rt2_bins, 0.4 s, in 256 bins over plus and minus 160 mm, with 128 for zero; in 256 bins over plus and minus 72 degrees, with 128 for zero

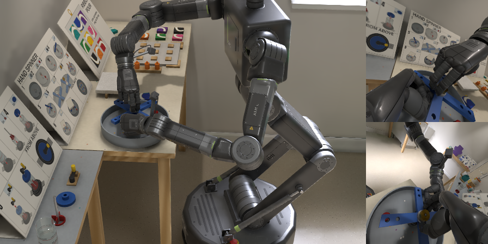R 458 51 107, 0 -1 -100, -5 100 -1, 34, tips 15 23 124, 24 71 126, 7 71 125, -10 39 65, -22 39 60. L 465 84 73, -15 -85 -50, -98 18 0, 0, tips 21 -44 80, 19 -39 120, 6 -43 74, -10 -41 66, -22 -39 60. Base. Camera 570 1677 1162, -15 -81 -57, -98 18 0

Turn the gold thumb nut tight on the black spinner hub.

0 128 129 128 128 128 193 196 128 132 128 128 123 128 128 123 128 128 129 129 128 128 128 128 128 128 128 128 128 255 128 128 128 128 129 128 128 127 128 128 128 128 128 128 128 128 128 128
